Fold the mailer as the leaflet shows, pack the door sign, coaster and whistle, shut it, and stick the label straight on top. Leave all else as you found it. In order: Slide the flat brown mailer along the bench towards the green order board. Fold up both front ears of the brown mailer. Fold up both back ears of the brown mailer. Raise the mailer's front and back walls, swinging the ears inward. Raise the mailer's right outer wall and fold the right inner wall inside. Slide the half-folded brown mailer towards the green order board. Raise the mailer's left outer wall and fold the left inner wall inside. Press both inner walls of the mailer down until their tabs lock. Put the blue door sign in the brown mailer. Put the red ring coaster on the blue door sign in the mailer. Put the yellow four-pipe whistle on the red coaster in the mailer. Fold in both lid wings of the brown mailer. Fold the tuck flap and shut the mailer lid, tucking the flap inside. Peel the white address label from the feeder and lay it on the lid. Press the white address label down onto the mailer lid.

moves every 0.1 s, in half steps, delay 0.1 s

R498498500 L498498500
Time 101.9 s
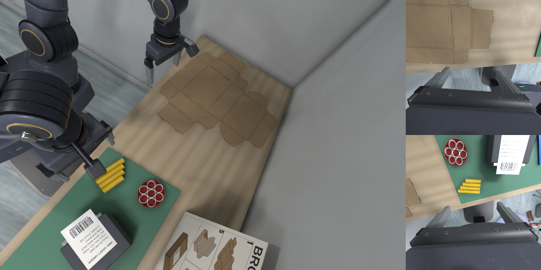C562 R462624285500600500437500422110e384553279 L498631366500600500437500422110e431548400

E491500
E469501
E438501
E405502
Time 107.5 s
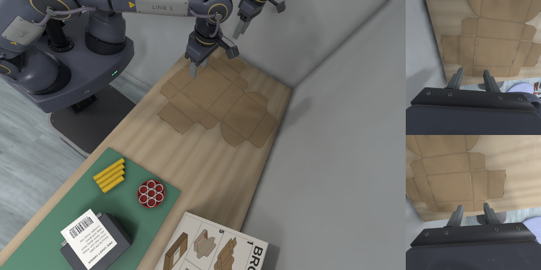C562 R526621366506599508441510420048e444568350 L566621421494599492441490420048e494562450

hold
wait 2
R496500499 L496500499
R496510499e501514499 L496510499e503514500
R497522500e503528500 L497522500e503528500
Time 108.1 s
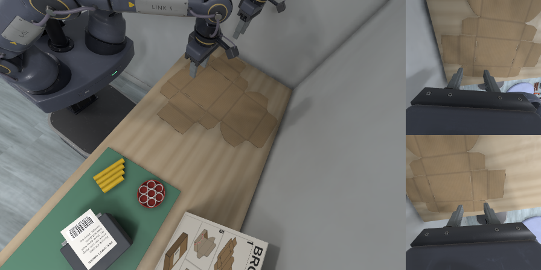C562 R525621366506599508441510420048e444568350 L566621421494599492441490420048e494562450

R497536500e503540500 L497534500e504540498
R497542500e501542499 L499542499e504544498
R496548499e501542499 L497548497e503544500
R497548500e501542499 L497546500e503542500
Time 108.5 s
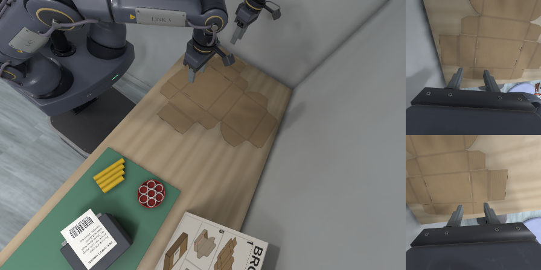C562 R525629366506599508441510420048e444575350 L566629421494599492441490420048e494569450

R497538500e503542500 L497538500e501542499
R499534499e501542501 L497534500e501542499
R497538500e501542501 L496538499e501544499
R497540500e503542500 L497538500e501542499
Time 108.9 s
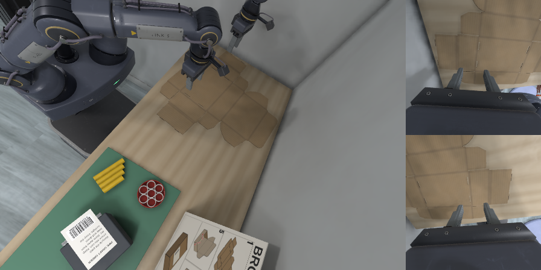C562 R525639366506599508441510420048e444584350 L566639421494599492441490420048e494578450

R497540500e501542499 L497538500e503542497
R499538499e503540500 L499536499e504542498
R499538499e501542501 L499538499e504542498
R497536500e501542501 L497536500e501542499
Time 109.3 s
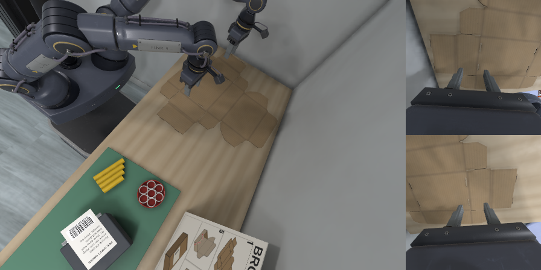C562 R525648366506599508441510420048e444593350 L566648421494599492441490420048e494586450

R497538500e500542500 L496536499e501542499
R497538500e501542499 L496538499e501542499
R497536500e501542499 L497536500e503542500
R496532499e501542501 L497530500e503542497
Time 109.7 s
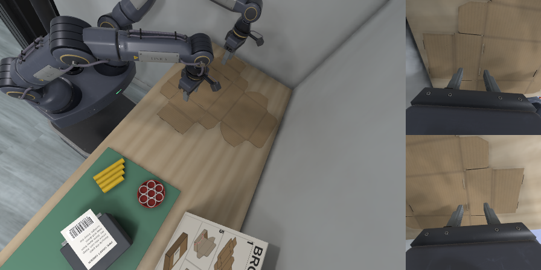C562 R525656366506599508441510420048e444602350 L566657421494599492441490420048e494595450

R499522499e503538503 L497520500e503538497
Re501522501 L499508499e503520497
R497500500
hold
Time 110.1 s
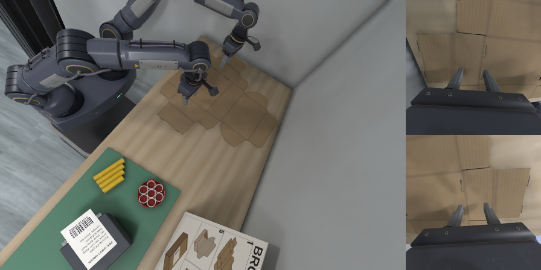C562 R525661366506599508441510420048e444609350 L566661421494599492441490420048e494602450

hold
hold
R499526499 L497524500
R500550497 L497546497500498500500
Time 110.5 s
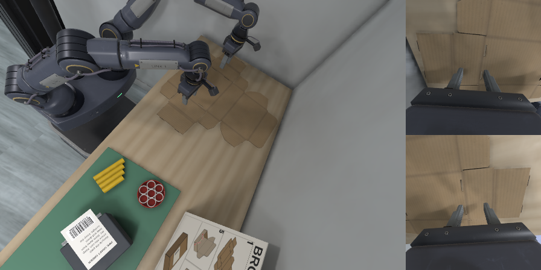C562 R526662366506599508441510420048e444608350 L566662421494599492441490420048e494602450

R500542497 L499540499
R494522495501498499500 L493522496
R472510477501496499500 L467510483500498500500
R449510458500494500500 L436508466500494503500
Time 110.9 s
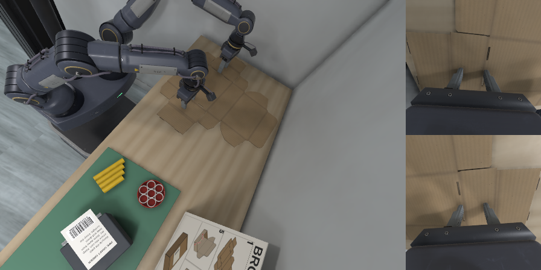C562 R525668365507599509442511419047e444608349 L565669420495600492442491419048e495602450

R436512446500494503500 L421508456499492504500
R434512442500494503500 L418508453497492503500
R437512444501492501500 L419508455497492503500
R437510447501492501500 L421508456499494504500
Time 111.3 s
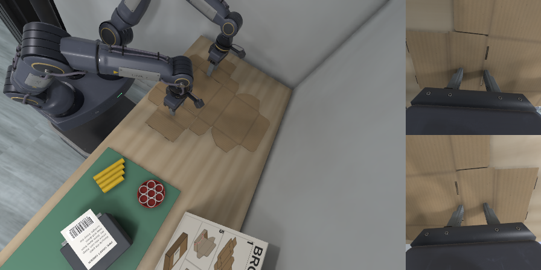C562 R513668355506599509446511416047e433601341 L550669412496600492447491416048e485596452

R434510444501492501500 L419508452499494504500
R437510447501494501500 L422508455499492504500
R442510451501494501500 L426506459497492503500
R452508461 L439504468496494504500
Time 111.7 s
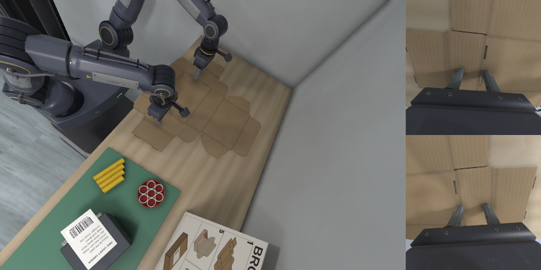C562 R501668344506599509451511413047e422596335 L535669403497600492451492413048e477592454

R469500474500498503500 L461494480
R481486491 L480482492
R475468512 L478466515
R459456527 L465458538
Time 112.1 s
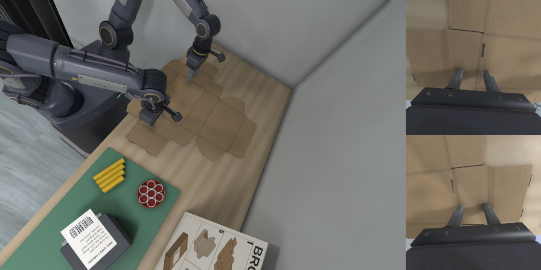C562 R495667340505599509452510413048e416594332 L528666400495599491453490412048e474591455

R437472524 L454472553
R427494514 L450492557
R423504510 L448502559
R428504510 L451506556
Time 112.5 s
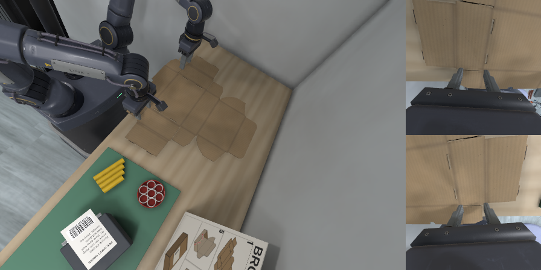C562 R479662344505599509452511413048e400589333 L517662413495599490453489412048e459588466

R454502506 L467504535
R482500502
R497500500500500500500 L499500501
hold
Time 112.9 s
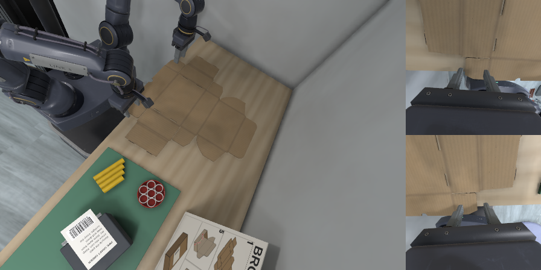C562 R474663345505599509452511413048e395588334 L513663417495599490453489412048e454588469

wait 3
L497498500
R499498501
L497498500
hold
hold
R504524507 L500522503
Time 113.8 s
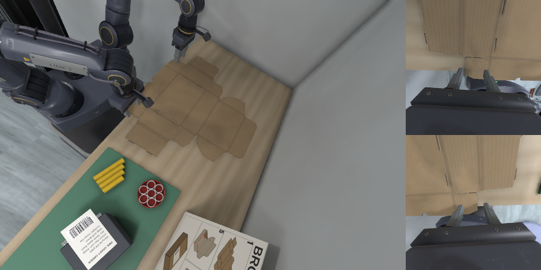C562 R474663346505599509452511413048e394588334 L512662417495599491453489412048e454588469

R508544512500498500500 L502542507
R506538511 L500538503
R503518508 L496520496
R505506515 L491506486
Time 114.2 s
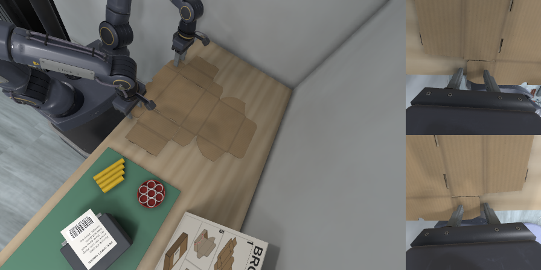C562 R475669347505599509453510412048e398588334 L513669418495599491453489412048e456588468

R509506522 L487502479500500500500
R509498522 L488494481
R505486515 L493482490
R506466517 L492466488
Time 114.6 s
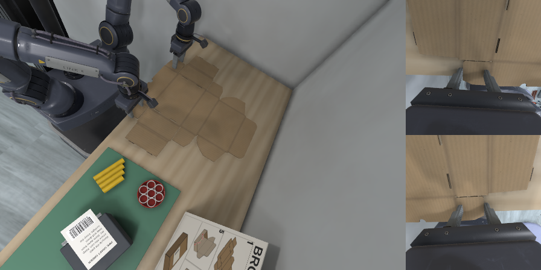C562 R476669349504600507453508412050e400588334 L512669416496600492453491412050e456588468

R509452522 L488454481
R514448532 L483450471
R515454533 L482454470
R496484499 L500484506
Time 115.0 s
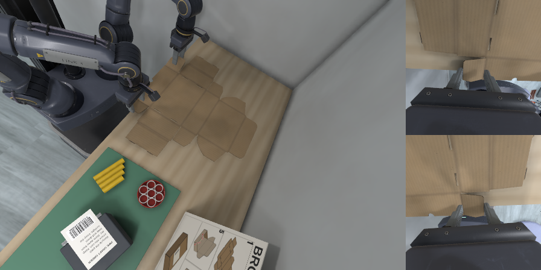C562 R477660351504600507453508412049e399588335 L511660414496600492453491412050e455588468

R474516460 L521516545
R474546457 L520544543
R488560481 L508560518
R503542511 L493542490
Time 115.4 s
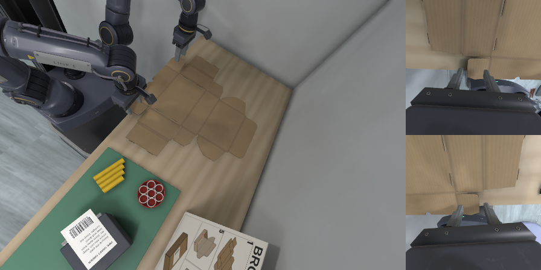C562 R475663347505599509453510412048e396588334 L513662419495599491453490412048e454588469

R514506532 L482506470
R515476536501500499500 L480476465497500500500
R515460531506500497500 L482460470496500502500
R521458542514500491500 L477458460486500506500
